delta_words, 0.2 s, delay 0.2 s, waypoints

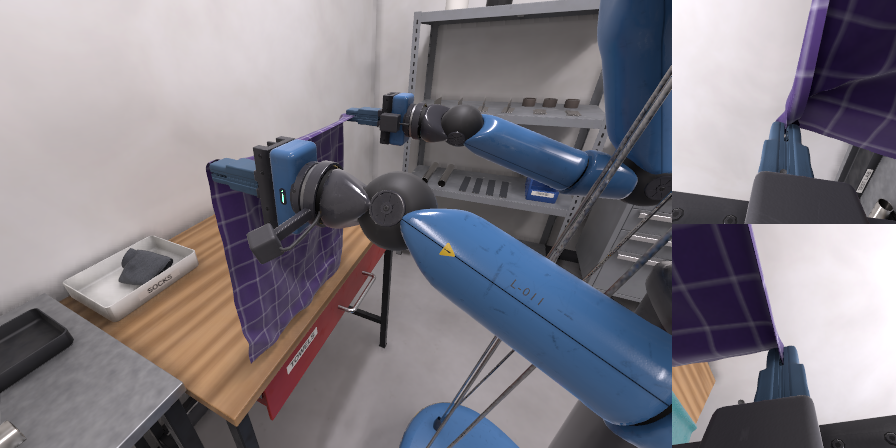R 33 128 689, -88 -4 47, 3 -100 -2, 2. L -143 129 362, -88 -4 47, -3 100 2, 2. Base. Camera 1361, -2 50 86, 100 4 0

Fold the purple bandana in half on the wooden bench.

R left 2 down 1 away 3 tipaway 0 close 2 L left 1 down 1 away 3 tipaway 0 close 2 B444532500
